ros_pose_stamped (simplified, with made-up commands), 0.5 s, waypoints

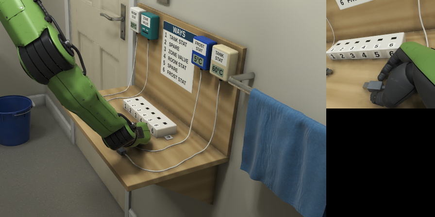R 282 -466 14, 56 52 -65, 68 -74 0, 14, tips 15 26 124, 15 67 125, 6 44 74, -10 40 66. Camera -736 -755 621, 89 16 -43, 20 -98 6
pose: {position: {x: 0.2816, y: -0.4664, z: 0.0139}, orientation: {x: -0.847, y: -0.328, z: -0.389, w: 0.154}}
gripper: {position: 0.0138}
thumb: {thumb_x: 0.0152, thumb_y: 0.0263, thumb_z: 0.1242}
index: {index_x: 0.0153, index_y: 0.0667, index_z: 0.1253}
middle: {middle_x: 0.0063, middle_y: 0.0436, middle_z: 0.0740}
ring: {ring_x: -0.0102, ring_y: 0.0401, ring_z: 0.0659}

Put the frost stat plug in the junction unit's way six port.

pose: {position: {x: 0.2818, y: -0.4660, z: 0.0127}, orientation: {x: -0.847, y: -0.328, z: -0.390, w: 0.153}}
gripper: {position: 0.0062}
thumb: {thumb_x: 0.0146, thumb_y: 0.0315, thumb_z: 0.1242}
index: {index_x: 0.0153, index_y: 0.0612, index_z: 0.1254}
middle: {middle_x: 0.0062, middle_y: 0.0435, middle_z: 0.0740}
ring: {ring_x: -0.0102, ring_y: 0.0401, ring_z: 0.0660}
